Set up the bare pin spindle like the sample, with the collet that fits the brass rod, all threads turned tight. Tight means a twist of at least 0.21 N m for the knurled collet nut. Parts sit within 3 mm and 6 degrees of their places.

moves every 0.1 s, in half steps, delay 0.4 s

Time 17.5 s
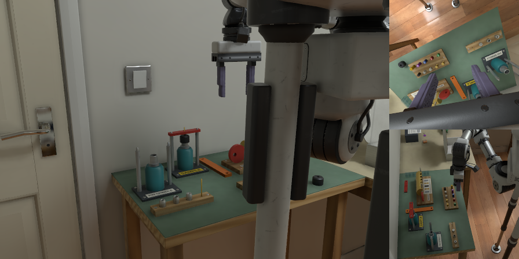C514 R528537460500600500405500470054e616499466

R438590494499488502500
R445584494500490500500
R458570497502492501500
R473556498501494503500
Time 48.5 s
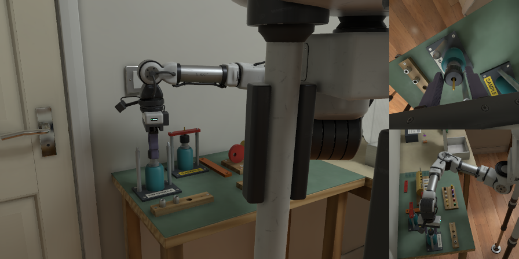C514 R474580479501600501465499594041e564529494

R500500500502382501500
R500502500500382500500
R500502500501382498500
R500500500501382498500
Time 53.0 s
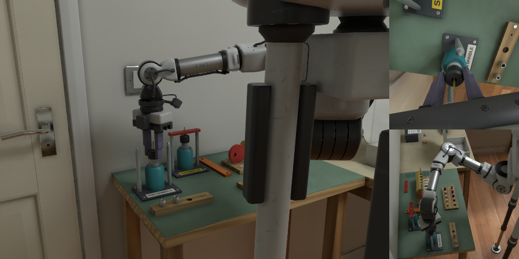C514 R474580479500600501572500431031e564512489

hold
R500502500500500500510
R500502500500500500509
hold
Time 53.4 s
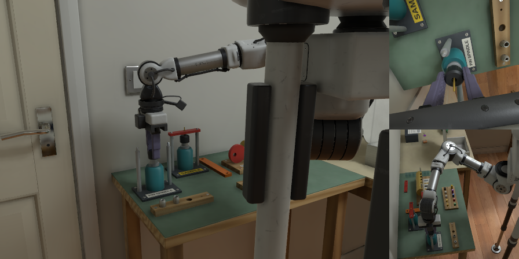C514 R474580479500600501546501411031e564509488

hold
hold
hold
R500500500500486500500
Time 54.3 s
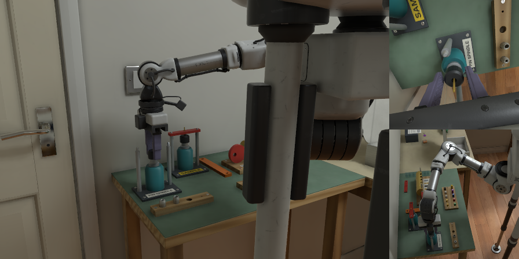C514 R474581479500600501553501415040e564509488

R500500500500382500500
R500500500502382501500
R500498500502382501500
R500500500501382498500
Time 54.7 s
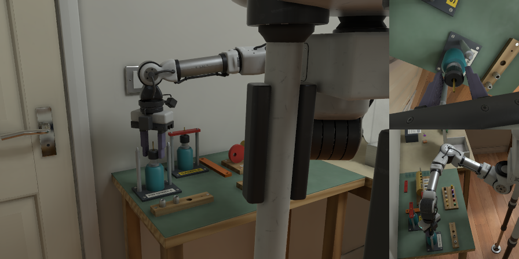C514 R474581479500600501596500472040e564514490

R500500500501382498500
R500500500500382500500
R500500500500382500500
R500500500500382500500
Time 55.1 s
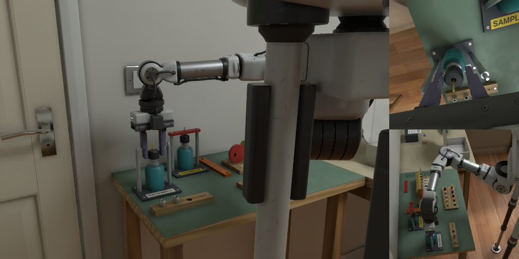C514 R474581479500600502582499557040e565520492

R500500500500382500500e496530505
R500502500501382498500
R500500500500382500500
R500500500500382500500
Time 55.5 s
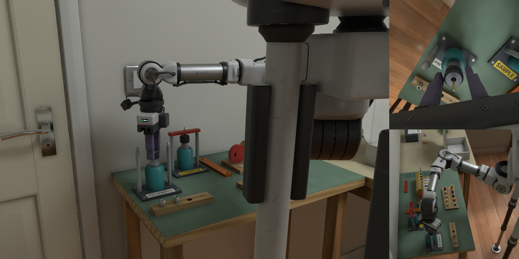C514 R474581479500600502508498600040e564525493

R500500500501382498500
R500500500501382498500
R499500502500382500500
R500500500500382500500
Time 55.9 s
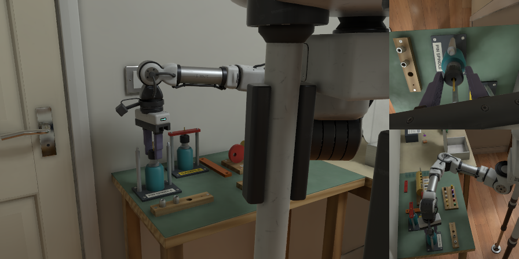C514 R474581479500600502428499569040e564530494

R500500500501382498500
R500500500501382498500
R500500500500382500500
R500500500500382500500
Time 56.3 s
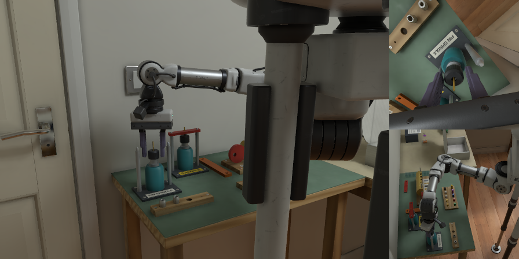C514 R474581479500600502401500488040e563533494

R500500500501396498500
R500500500501420498500
R500500500500448500460
hold
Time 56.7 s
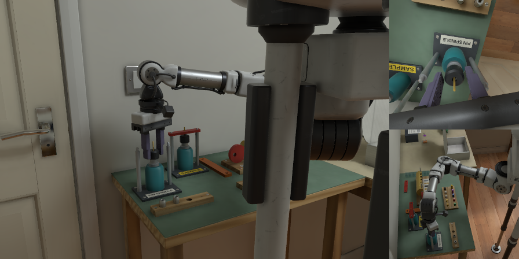C514 R474581479500600502446501416040e563535494

R500500500500496500500
hold
hold
hold
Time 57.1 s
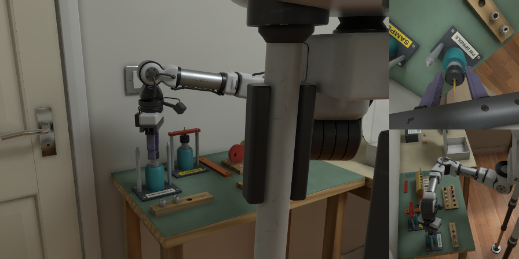C514 R474581479500600502494502400040e563537494

R499500502500514500500
R499500502500536500500
R499500502500566500500e500498500
R501500503500596500500
R499500502500614500500
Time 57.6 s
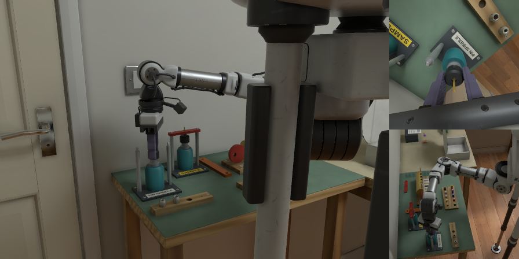C514 R474581479500600501496501400031e563537494

R499500502500620500500
R499500502500620500500e504490500
R501500503500620500500
R501500503499620502500
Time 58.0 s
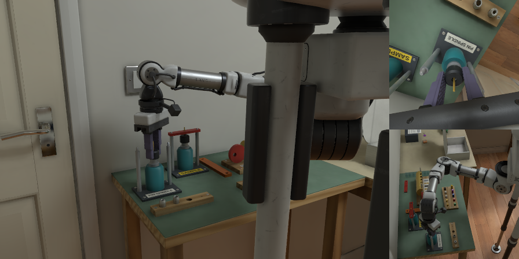C514 R474581479500600501461502408031e563536494

R499500502499620502500e503490499
R499500502500620500500
R499500502502620501500
R501500503502620501500
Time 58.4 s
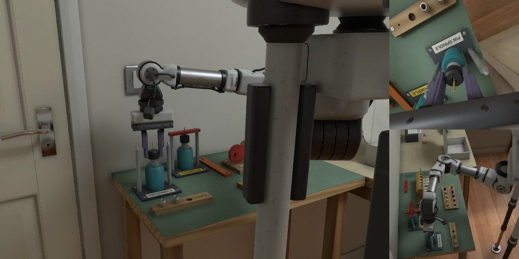C514 R474581479501600501402501482031e563533494

R501500503502620501500e507486498
R501500503502620501500
R499502502502620501500
R499502502502620501500
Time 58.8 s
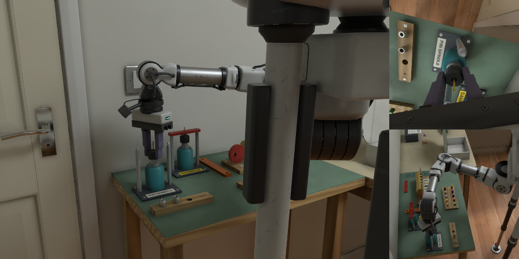C514 R474581479501600501424500564031e563530494

R501502503502620501500
R501502503502618501500e501482496
R501502503502618501500
R499502502502618501500
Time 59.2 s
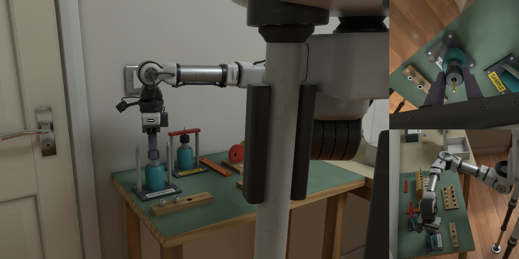C514 R474581479501600501502499600031e564527493

R499502502502618501500
R499502502500618500500
R500502500500618500500e498476493
R500502500500618500500
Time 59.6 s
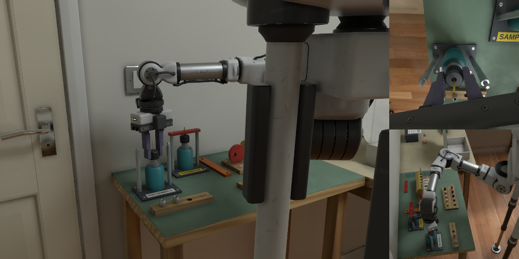C514 R474581479500600501579499561031e564522492

R500502500500618500500
R500502500500606500500
R500502500500582500500
R500502500500552500500
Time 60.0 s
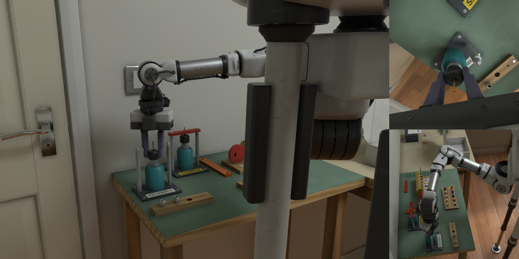C514 R474581479500600501598500478031e564517491

R500502500500522500500
hold
hold
R500502500500500500510
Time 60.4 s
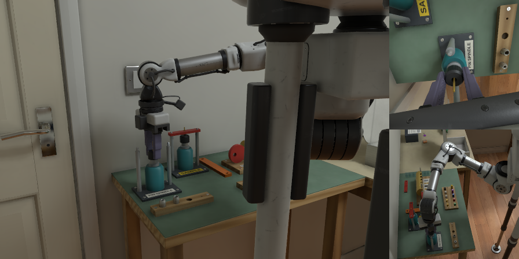C514 R474581479500600501555501417031e564510489

hold
hold
hold
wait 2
R500500500500488500500e500512504
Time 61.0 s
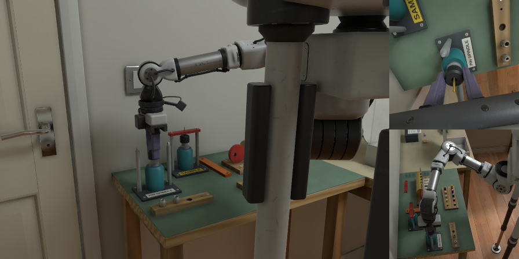C514 R474581479500600501546501411031e564509488

R500500500500466500500
R499500502500440500500
R500498500500416500500
R500500500500402500500
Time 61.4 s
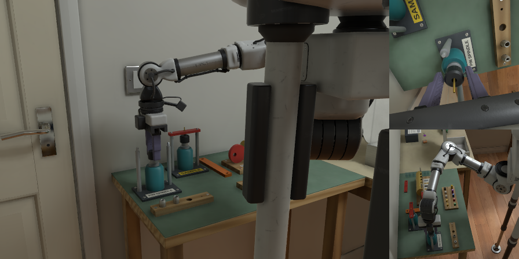C514 R474581479500600501546501411041e564509488

R500500500500396500500
R500500500500394500500
R500500500500396500500
R500500500500396500500
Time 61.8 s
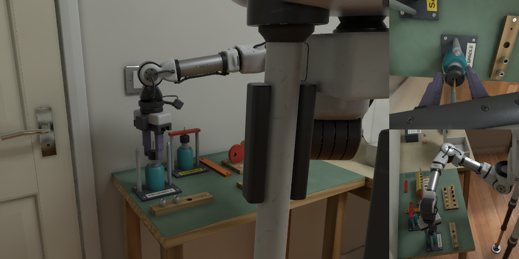C514 R474581479500600501578500438041e564514490

R500500500502396501500
R500500500502396501500
R500500500501396498500
R500500500501396498500
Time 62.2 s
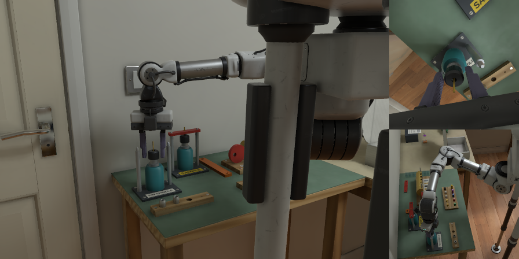C514 R474581479500600501599500511041e564519491

R500500500500394500500
R500500500500394500500
R500500500500396500500
R500500500500408500500
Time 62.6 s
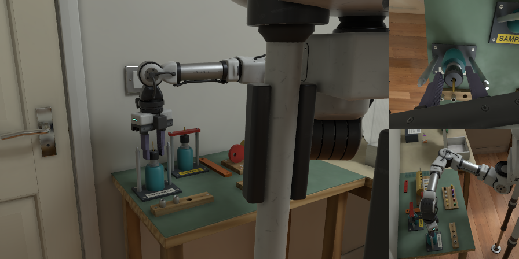C514 R474581479501600502562498578041e564523493

R500500500500428500500
R500500500500454500460
hold
R500500500500496500500
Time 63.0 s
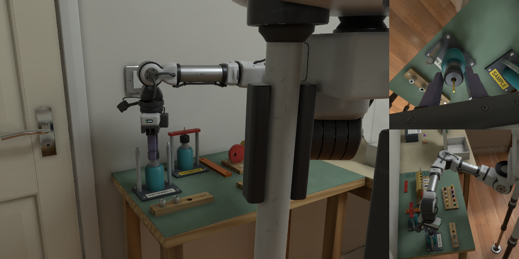C514 R474581479500600502489498599041e564527493

hold
hold
hold
R499500502500512500500e496506500
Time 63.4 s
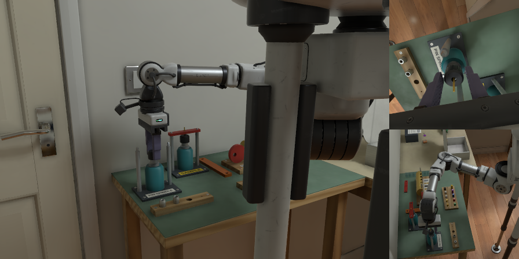C514 R474581479500600501454499589041e564529494

R499500502500530500500
R499500502500552500500
R499500502500576500500
R499500502500592500500
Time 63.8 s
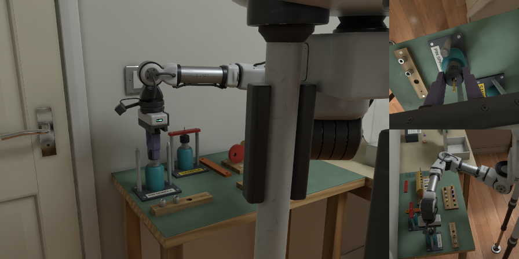C514 R474581479500600501453499588031e564529494

R499500502500596500500
R499500502500596500500
R499502502500596500500
R499502502500586500500e501490498
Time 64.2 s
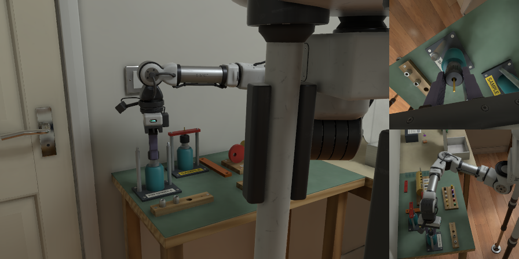C514 R474581479500600501488499599031e564528493

R499502502500566500500
R499502502500556500500
R499502502500558500500
R499502502500562500500
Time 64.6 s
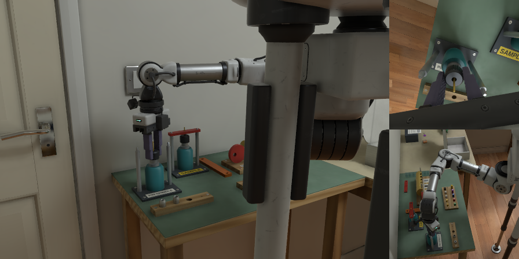C514 R474581479501600502556498583031e564523493

R499502502500564500500
R499502502500564500500
R500502500500564500500
R501500498500562500500
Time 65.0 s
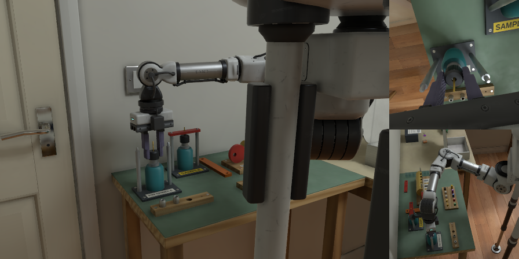C514 R474581479501600501587499550031e564522492

R500500500500562500500e499492497
R500500500500560500500
R500500500500562500500
R500500500500564500500
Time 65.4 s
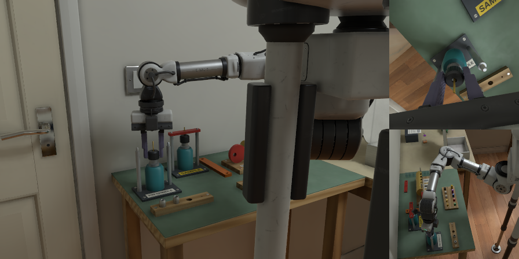C514 R474581479501600501600499506032e564518491

R500500500500562500500
R500500500500548500500
R500500500500524500500
hold
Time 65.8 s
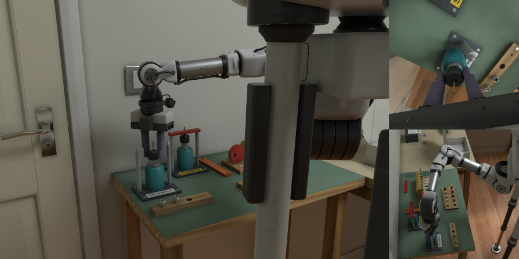C514 R474581479501600501593500462032e564516491

R500500500500502500500
hold
hold
R500500500500502500510
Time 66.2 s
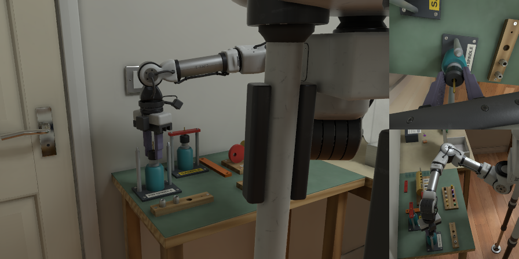C514 R474581479501600501576500434031e564513490

R500500500500502500509
hold
hold
hold
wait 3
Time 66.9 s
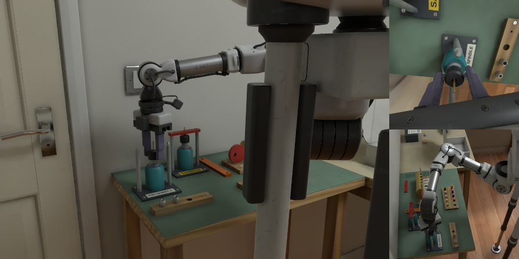C514 R474581479501600501575500434041e564513490

R500490500
R500478500
R506462507
R513452516e519502501
R530454533502504501500e537516505
R548462550502506501500e553510501
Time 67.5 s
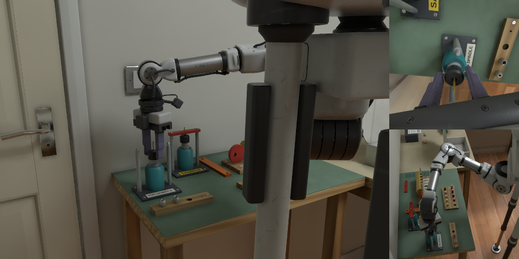C514 R474580479501600501575500434040e564513490

R565478565504508501500e570504496
R578490578504510501500
R582498584504510501500
R584502585503510503500
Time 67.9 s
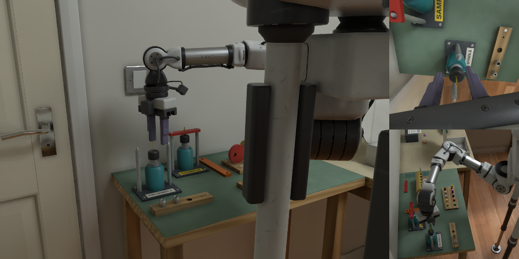C514 R479570484500600502574501432040e569513489

R584502585503512503500
R584502585504512501500
R582508584504510501500
R582512584504510501500
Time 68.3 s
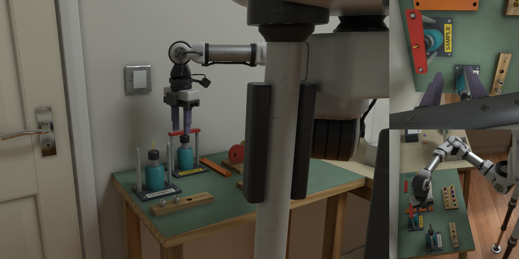C514 R493568499499600504569503428040e585514488

R581518586504510501500
R580522583503510503500
R580526583503512503500
R580528583504512501500
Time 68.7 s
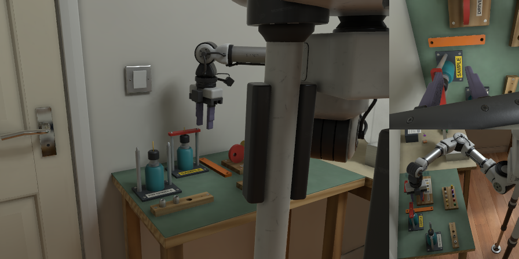C514 R512569518497600506563506423040e599516484

R580528583506510502500
R581530581505510504500e518532498
R581534581503510503500e513536500
R576540577504510501500
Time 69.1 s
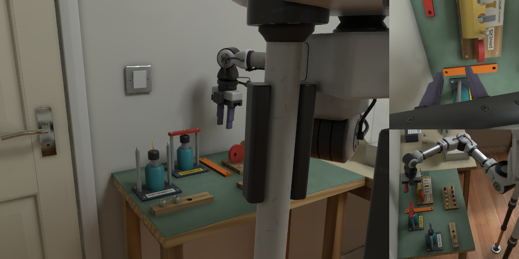C514 R531574539496600508555509417040e608521482

R564546569504508501500
R552552556504506501500
R537550539502506501500
R521544523502504501500
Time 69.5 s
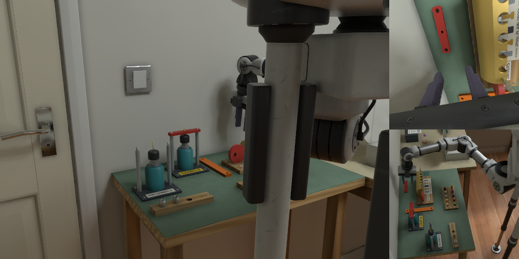C514 R549581556495599511549512414040e612527481

R509530510
R503520503
hold
R498502499
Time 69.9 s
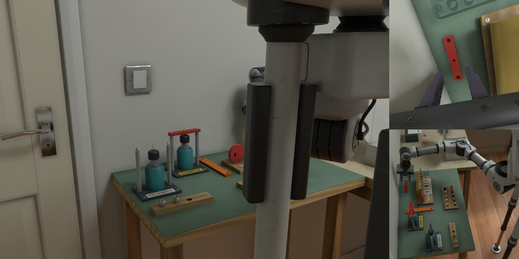C514 R559592567494599512545514412040e611534482

hold
hold
R499506502500500500491
R497516501
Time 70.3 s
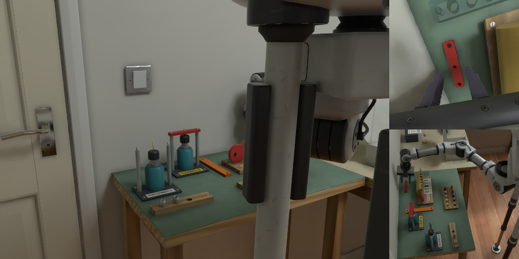C514 R560596568494599513545514412040e611536483

R497526503500498500500
R496530505
R497532503500498500500
R497528501
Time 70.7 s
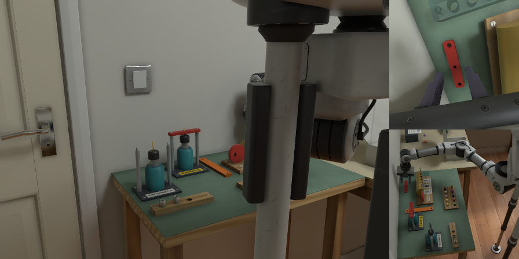C514 R560597568494599513545514412040e611537483

R499520502
R500512500
hold
hold
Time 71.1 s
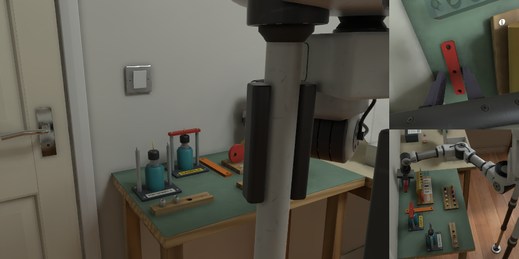C514 R559602569494599513546514412031e610540483

hold
R500500500500500500469
hold
hold
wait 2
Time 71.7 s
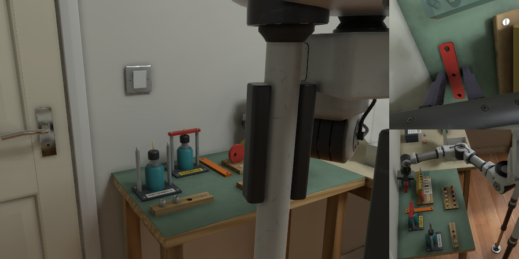C514 R559605569494599513546514412031e610541483

hold
hold
hold
R498492499500498500500
R495482496501496498500
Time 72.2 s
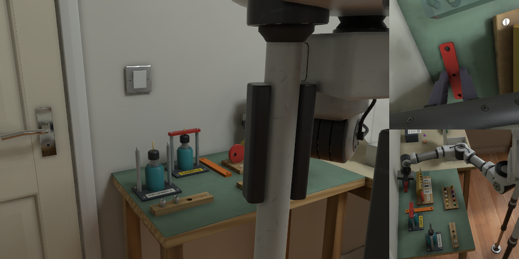C514 R559606569494599513546514412021e610541483

R488462487501488498500
R481444476499478497500
R473426464498468495500
R464416454498460493500
R457420443499450491500
R450430434497442490500
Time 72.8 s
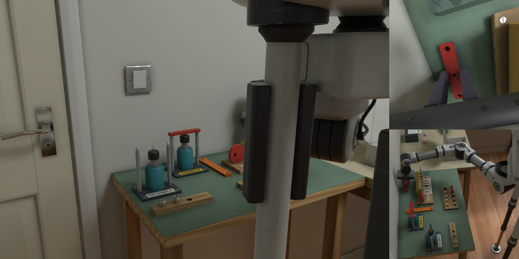C514 R558601567494599513550514414021e611539483

R444444428497434490500
R436456420496426492500
R433466415495422492500
R430470414495420492500
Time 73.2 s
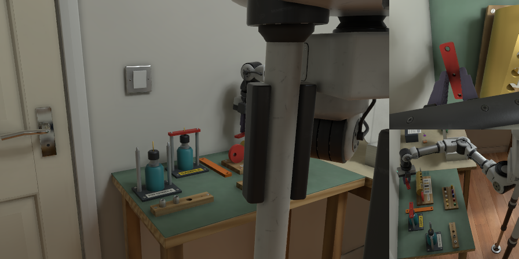C514 R550585558496599511573510433021e612529482

R427472415495420492500
R425472416492418493500
R421472421491418495500e454496521
R420474423491418496500e446502525
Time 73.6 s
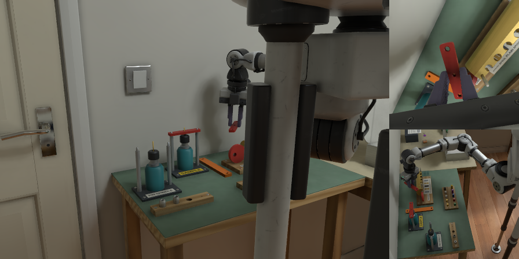C514 R537574541498600507598503480021e610523481

R417476424491416496500
R417482424492414499500
R415488424489414500500e431494519
R415494424489414500500e427482513
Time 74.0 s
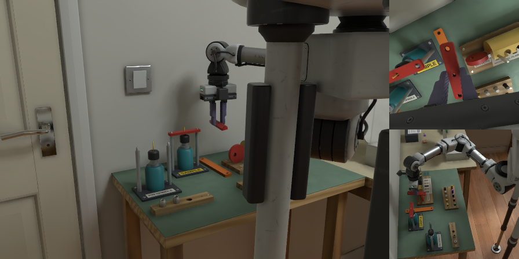C514 R521568522502600501591498541021e602520484

R415496424489414502500e420488513
R417498424488414504500e417510516
R418502427488418504500e417510512
R425506431488424504500e423492501
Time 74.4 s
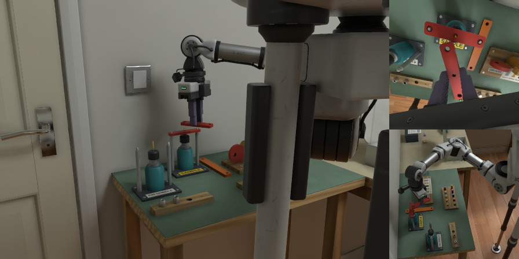C514 R503564506504600496548501588021e588520489

R440508443490438505500e439496498
R457510460492456504500
R476512478495474502500
R488512491
